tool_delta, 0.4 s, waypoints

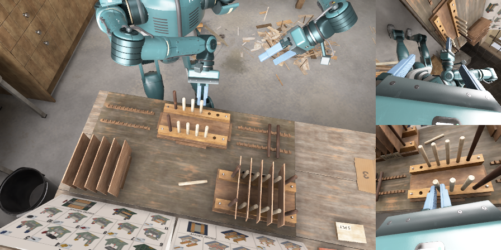R 51 760 472, -5 71 -71, -100 1 9, 11. L 269 592 530, -68 73 -4, -65 -63 -43, 110. Base. Camera 874, 0 90 44, 100 0 0

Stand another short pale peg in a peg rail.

R499500501500500500515 L500500500 B500500500
